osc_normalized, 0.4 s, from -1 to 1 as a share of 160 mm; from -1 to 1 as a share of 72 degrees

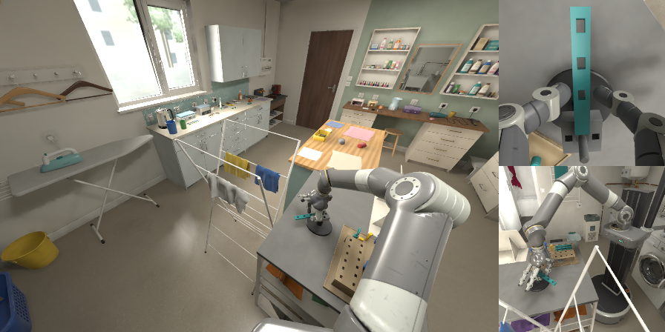R 670 -87 977, 6 7 -100, 97 21 7, 25, tips 0 -25 176, 30 123 158, 0 23 178, -30 123 158. Base. Camera 27 169 1739, 80 12 -58, 14 -99 0

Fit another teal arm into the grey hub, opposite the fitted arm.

[-0.119, -0.092, 0.267, 0.000, -0.001, -0.177, 0.66, 0.000, 0.000, 0.000, 0.000, 0.014, -0.008, 0.000, 0.000, 0.000, 0.000, 0.000, 0.000, 0.000, 0.000, 0.000]
